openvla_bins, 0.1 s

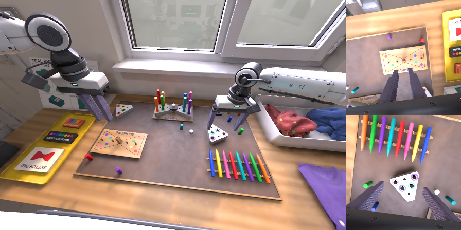R 230 56 538, 0 69 73, -100 -3 3, 111. L -255 7 427, 0 69 73, -99 -9 8, 28. Base. Camera 527, 0 -68 -73

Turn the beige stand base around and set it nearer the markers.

128 131 131 128 128 128 221 128 139 140 129 129 128 55 128 128 128
